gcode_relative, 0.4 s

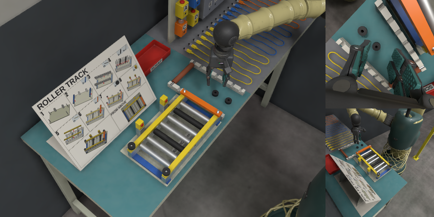R 651 -221 110, 0 1 -100, 92 39 1, 47. Base. Camera 424 652 1151, 27 -51 -82, -88 -47 0

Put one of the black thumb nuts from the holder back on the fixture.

G91 G1 X-2.2 Y-10.9 Z-57.5 A-0.1 B-0.2 C13.3 S43.9
